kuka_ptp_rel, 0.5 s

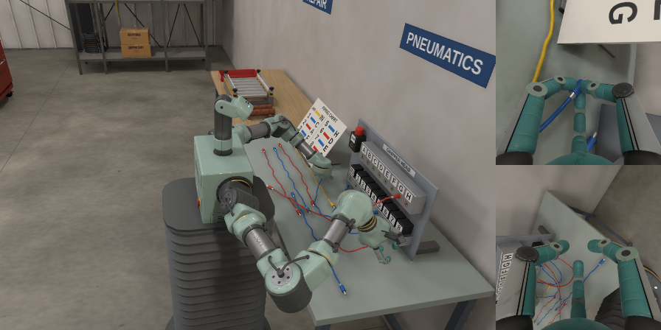R joints 145 85 -119 124 -124 95 10, 450 -431 328, 61 0 -79, -79 0 -61, 32, tips 0 -24 146, 21 12 147, -20 12 147. L joints 86 36 -122 79 -164 88 96, 646 426 36, 43 64 -64, 36 53 77, 10, tips 0 11 142, 13 -4 144, -14 -5 144. Torso joints 406. Base. Camera -152 -1137 1112, 20 83 -52, 98 -21 4

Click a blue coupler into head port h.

R: GRIP(31.3)
L: PTP_REL {A1 1.26, A2 0.38, A3 0.03, A4 1.06, A5 0.28, A6 0.96, A7 -0.92}
L: GRIP(0.0)
